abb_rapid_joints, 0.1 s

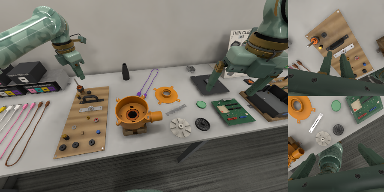R joints 133 60 -103 119 151 -118 108, 419 -267 1057, 0 0 -100, -17 -98 0, 110. L joints 99 42 -77 76 131 -127 39, 591 300 979, -1 -1 -100, -62 -78 1, 22. Torso joints 258. Base. Head 0 48. Camera 179 0 1291, 67 0 -74, 0 -100 0
T_ROB_R: MoveAbsJ [133.0,59.6,-102.6,119.1,151.0,-118.0,108.5], vmax, fine, tool0;
T_ROB_R: g_MoveTo 110.0;
T_ROB_L: MoveAbsJ [99.3,42.2,-77.0,75.6,131.3,-126.7,39.2], vmax, fine, tool0;
T_ROB_L: g_MoveTo 21.6;
Set_torso [258.2];
Set_base [0.0,0.0,0.0];
Set_head [0.0,47.9];

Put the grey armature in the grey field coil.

T_ROB_R: MoveAbsJ [132.9,59.6,-102.6,119.0,151.0,-118.0,108.4], vmax, fine, tool0;
T_ROB_L: MoveAbsJ [98.7,40.4,-74.6,63.6,127.7,-127.5,29.1], vmax, fine, tool0;
Set_base [0.1,0.0,0.0];
